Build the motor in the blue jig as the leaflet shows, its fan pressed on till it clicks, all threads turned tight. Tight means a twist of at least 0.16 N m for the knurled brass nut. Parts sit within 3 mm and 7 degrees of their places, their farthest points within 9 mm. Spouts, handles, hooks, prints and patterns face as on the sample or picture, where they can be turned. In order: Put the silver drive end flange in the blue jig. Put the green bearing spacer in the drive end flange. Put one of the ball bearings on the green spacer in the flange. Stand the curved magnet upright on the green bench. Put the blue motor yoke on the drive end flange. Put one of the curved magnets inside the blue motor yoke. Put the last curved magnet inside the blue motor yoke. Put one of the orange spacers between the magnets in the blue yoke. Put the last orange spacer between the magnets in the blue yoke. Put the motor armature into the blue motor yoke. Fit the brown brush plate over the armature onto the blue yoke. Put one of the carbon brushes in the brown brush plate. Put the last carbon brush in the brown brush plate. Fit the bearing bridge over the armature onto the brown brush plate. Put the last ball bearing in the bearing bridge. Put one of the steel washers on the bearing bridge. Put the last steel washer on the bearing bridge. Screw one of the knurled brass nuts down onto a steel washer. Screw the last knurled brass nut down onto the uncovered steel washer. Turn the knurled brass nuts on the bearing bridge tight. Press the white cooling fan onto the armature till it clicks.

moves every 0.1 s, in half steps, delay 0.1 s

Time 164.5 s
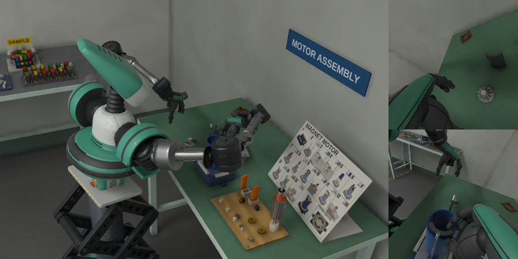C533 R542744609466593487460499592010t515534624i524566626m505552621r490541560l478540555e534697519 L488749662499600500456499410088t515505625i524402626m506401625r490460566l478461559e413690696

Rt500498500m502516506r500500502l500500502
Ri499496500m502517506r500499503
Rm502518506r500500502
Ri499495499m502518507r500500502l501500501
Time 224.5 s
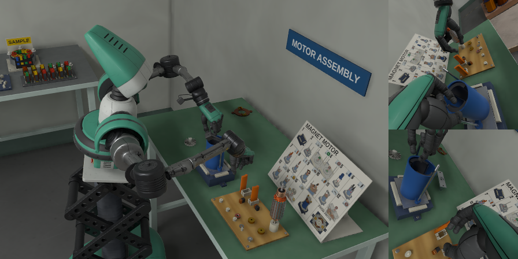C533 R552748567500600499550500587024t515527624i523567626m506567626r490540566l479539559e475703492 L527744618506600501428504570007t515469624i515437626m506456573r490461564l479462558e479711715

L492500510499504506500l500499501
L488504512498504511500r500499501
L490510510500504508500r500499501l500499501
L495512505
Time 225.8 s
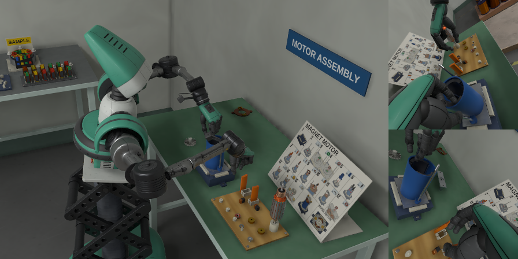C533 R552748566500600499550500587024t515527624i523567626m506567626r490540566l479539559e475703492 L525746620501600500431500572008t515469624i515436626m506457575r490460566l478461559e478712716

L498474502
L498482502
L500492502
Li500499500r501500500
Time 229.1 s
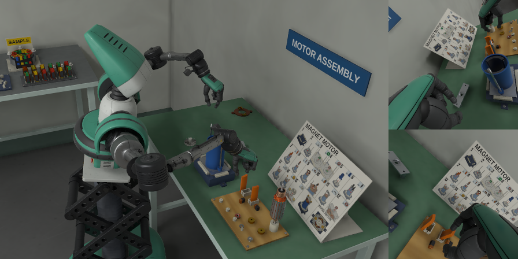C533 R558751565499600496592502540014t515526625i515568625m506543574r490540566l479539559e477698494 L529727656500600499410500543008t515469624i515437626m507456574r490460566l478461559e460707730

R512504498496536501500t500504499i500496499 L511500589502474500500
R512506498496538501500t501517495i502485495m500500498r500500498l500500498 L508514574502478500500
R512506498498538500500t500502500i500498500m500500501r500500501l500499500 L504524544
R512506498498538500500t500494502i499507502r500500501l500500501e523482524 L501524516500496500500
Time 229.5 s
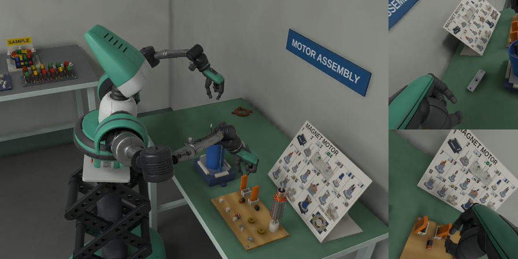C533 R560752565498600495599503513000t516537622i517555622m506544573r490540565l479539558e480693498 L532728673500600499403500526008t515469624i515437626m507456574r490460566l478461559e450709734

R512506498498536500500t499490503 L500514502
R512506498496536499500
R514504497496538499500 L500500498
R512504498498538500500
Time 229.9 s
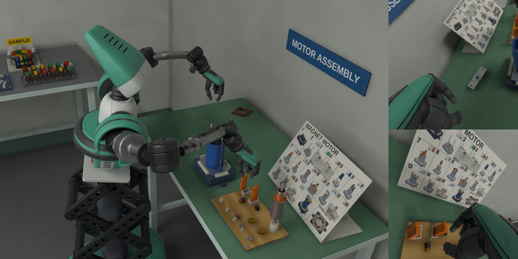C533 R563753564497600494599502486011t515528624i515565625m506544575r490540566l479539560e485689504 L532731674500600499403500526008t515469624i515437626m507456574r490460566l478461559e448710735

R512504498498536500500
R512504498496536501500
R512506498496536501500
R512506498498536500500
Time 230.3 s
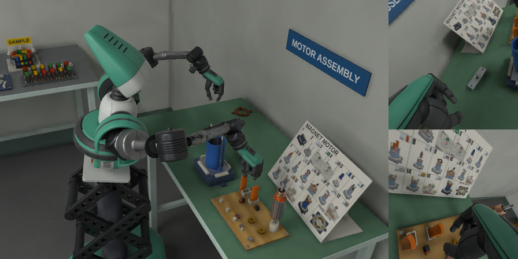C533 R565754564495600493591502459012t515528625i515565625m506544575r490540566l479539560e491684511 L532731674500600499403500526008t515469624i515437626m507456574r490460566l478461559e448710735

R512504498498538500500
R511504496498538500500e525500532
R512504498496536499500e528512529
R514504497496536499500e528518527
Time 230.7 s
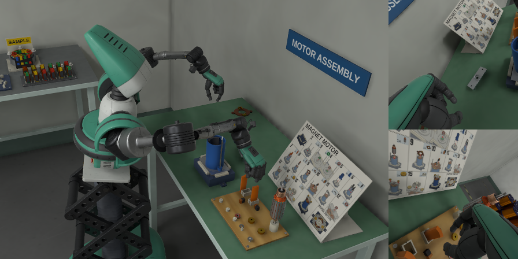C533 R568755563493600494576501436012t515528625i515565625m506544575r490540566l479539560e496683519 L532731674500600499403500526008t515469624i515437626m507456574r490460566l478461559e448710735

R513504495498536500500e526514530
R511504496498536500500e523508532
R512506498496536501500
R510510498498536500500
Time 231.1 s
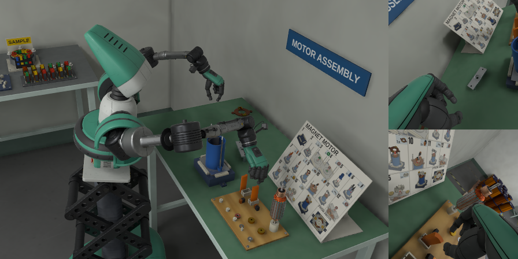C533 R571757563492599494556500417012t515528625i515565625m506544575r490540566l479539560e502686525 L532731674500600499403500526008t515469624i515437626m507456574r490460566l478461559e448710735

R510512498498526498500
R506516497498514500500
R502512498500506500500
hold
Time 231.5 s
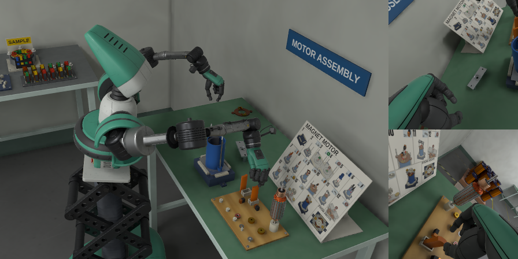C533 R572760563490599494542499409012t515528625i515565625m506544575r490540566l479539560e505688531 L532731674500600499403500526008t515469624i515437626m507456574r490460566l478461559e448710735

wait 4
R500498498
hold
hold
hold
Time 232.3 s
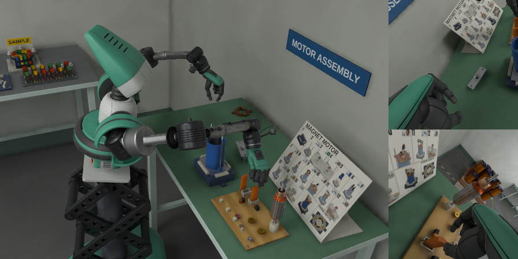C533 R572760562491599495542499409012t515528625i515565625m506544575r490540566l479539560e505688531 L532731674500600499403500526008t515469624i515437626m507456574r490460566l478461559e448710735

R498508502
R499518504500498500500
R497528505500496500500
R497530505500496500500
R498524502
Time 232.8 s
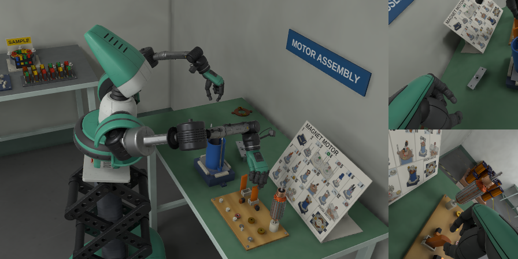C533 R572763563491599494543499410012t515528625i515565625m506544575r490540566l479539560e506689531 L532731674500600499403500526008t515469624i515437626m507456574r490460566l478461559e448710735

R500514502e504512497
R500506502
hold
hold
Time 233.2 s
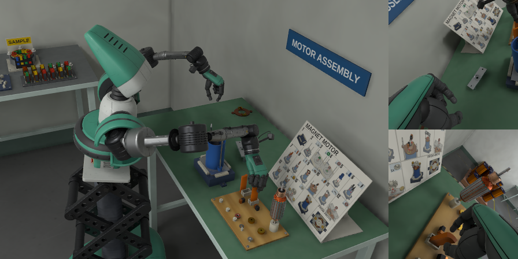C533 R572767563491599494544499410012t515528625i515565625m506544575r490540566l479539560e507691531 L532731674500600499403500526008t515469624i515437626m507456574r490460566l478461559e448710735

hold
Rt500506500i500496500
hold
Rt500506500i500496500
Rt500505500i500496500
Rt500505500i500496500
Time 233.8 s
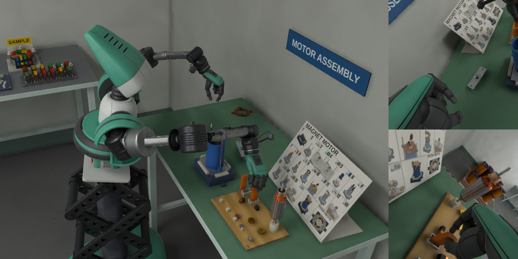C533 R572767564491599494544499410004t515533625i516561625m506544575r490540566l479539560e507691531 L532731674500600499403500526008t515469624i515437626m507456574r490460566l478461559e448710735

Rt500505500i501495500
Rt500502500i500498500
Rt501508497i501493497m500500499r500500499l500500499
Rt501515494i502486494m500500497r500500497l501500497
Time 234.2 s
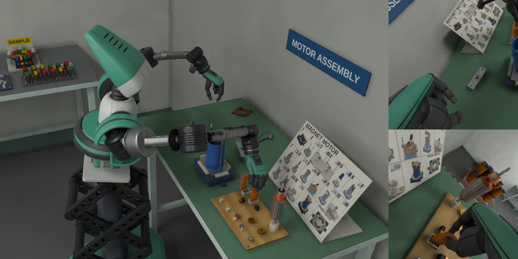C533 R572767564491599494544499410000t515537625i516559626m506544575r490540566l479539560e507691531 L532731674500600499403500526008t515469624i515437626m507456574r490460566l478461559e448710735

Rt502520492i503481492
Rm500500497r500500497l501501497
Rm500500497r500500497
Rm500500497l500500498
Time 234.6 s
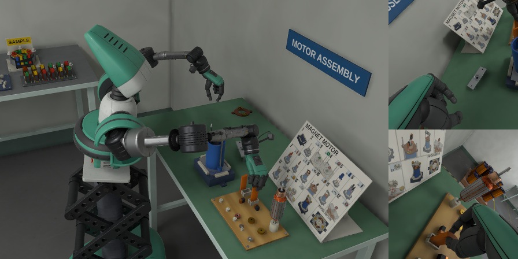C533 R572767563491599494544499410000t515538624i516557625m506544572r490540563l479540557e507691531 L532731674500600499403500526008t515469624i515437626m507456574r490460566l478461559e448710735

Rm500500497r500500497l500500498
hold
R500492500m500500497r500501497l500501498
R498482500
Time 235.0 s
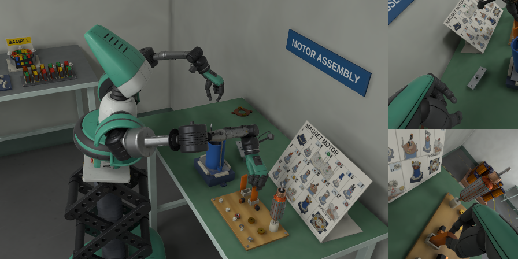C533 R572767563491599494544499410000t515538624i516557625m506544568r490540559l479540554e507691531 L532731674500600499403500526008t515469624i515437626m507456574r490460566l478461559e448710735

R498466500500496500500m500500497r500501498l500501498
R500450500500490500500
R500438500500482500500m500500497r500501499l500501498
R500432500500472500500
